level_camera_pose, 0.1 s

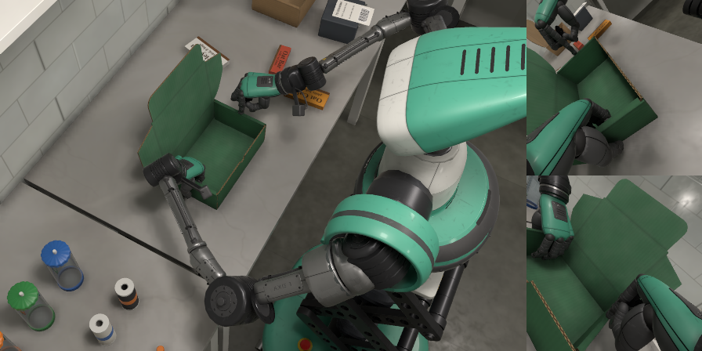R 22 1231 939, -34 94 2, -94 -34 6, 0, tips 21 44 81, 18 46 124, 6 44 75, -10 40 66, -22 39 60. L -100 1303 733, -7 99 -9, -48 -12 -87, 6, tips 15 -37 124, 21 -57 124, 4 -58 125, -13 -57 122, -28 -57 109. Base. Camera 1321, 5 85 52, 100 -6 0
R505808485466594502406466506000t500500500i500500500m500500500r500500500l500500500 L475826433493599491452488413006t500500500i500500500m500500500r500500500l500500500 B500500500

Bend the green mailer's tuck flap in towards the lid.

R505808485466594502406466504000t500501501i499501501r500500501l500500501 L476826433493599490454488412000t501494498i500502500m500501499r500502499
